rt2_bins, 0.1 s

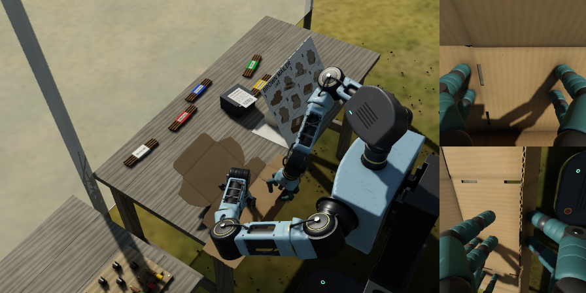R 358 -67 65, 26 0 -97, -97 1 -26, 37, tips 19 -28 131, 19 25 131, -19 24 130, -19 -28 131. L 444 70 15, 0 0 -100, -1 -100 0, 100, tips 19 58 131, 19 -58 131, -19 -58 131, -19 58 131. Base. Camera -124 867 1495, 42 -52 -75, -81 -58 -6

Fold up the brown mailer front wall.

0 121 122 124 129 129 128 167 128 128 128 128 129 129 128 129 128 128 128 128 128 128 128 128 128 128 29 128 128 128 128 128 128 128 128 128 128 128 128 128 128 128
